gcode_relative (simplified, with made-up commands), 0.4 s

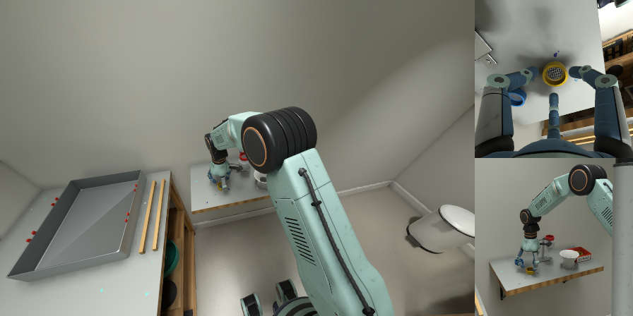R 532 117 43, 0 0 -100, -51 86 0, 56, tips 0 -36 146, 31 18 147, -31 18 146. Camera 54 185 658, 69 -22 -69, -30 -95 0

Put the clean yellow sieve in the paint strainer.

G91 G1 X-1.1 Y0.4 Z-18.4 A0.0 B0.0 C0.0 S57.2
